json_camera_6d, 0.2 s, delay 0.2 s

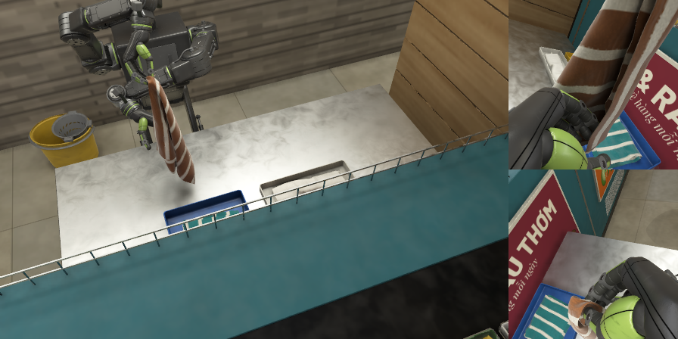R -306 -269 1278, 52 82 22, -85 53 2, 0, tips 16 46 121, 21 61 125, 4 59 125, -13 54 122, -28 56 110. L -331 -82 1445, 16 97 -20, -99 15 -9, 25, tips 15 -27 125, 21 -66 125, 4 -67 126, -12 -68 122, -28 -69 110. Base. Camera 2164, -2 -64 -77
{"right": {"position": [-0.306, -0.269, 1.278], "rotation": [0.096, 0.197, -0.976, -0.847, 0.531, 0.024], "gripper": 0.000, "thumb": [0.016, 0.046, 0.121], "index": [0.021, 0.061, 0.125], "middle": [0.004, 0.059, 0.125], "ring": [-0.013, 0.054, 0.122], "little": [-0.028, 0.056, 0.110]}, "left": {"position": [-0.331, -0.082, 1.445], "rotation": [0.057, -0.207, -0.977, -0.985, 0.147, -0.089], "gripper": 0.025, "thumb": [0.015, -0.027, 0.125], "index": [0.021, -0.066, 0.125], "middle": [0.004, -0.067, 0.126], "ring": [-0.012, -0.068, 0.122], "little": [-0.028, -0.069, 0.110]}, "base": [0.000, 0.000, 0.000]}

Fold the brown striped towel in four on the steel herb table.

{"right": {"position": [-0.306, -0.269, 1.278], "rotation": [0.096, 0.197, -0.976, -0.847, 0.531, 0.024], "gripper": 0.000, "thumb": [0.019, 0.066, 0.110], "index": [0.021, 0.045, 0.119], "middle": [0.004, 0.050, 0.122], "ring": [-0.013, 0.054, 0.122], "little": [-0.028, 0.056, 0.110]}, "left": {"position": [-0.328, -0.080, 1.443], "rotation": [0.058, -0.207, -0.977, -0.985, 0.146, -0.089], "gripper": 0.025, "thumb": [0.015, -0.027, 0.124], "index": [0.021, -0.067, 0.126], "middle": [0.004, -0.067, 0.126], "ring": [-0.012, -0.068, 0.122], "little": [-0.028, -0.070, 0.109]}, "base": [0.000, 0.000, 0.000]}
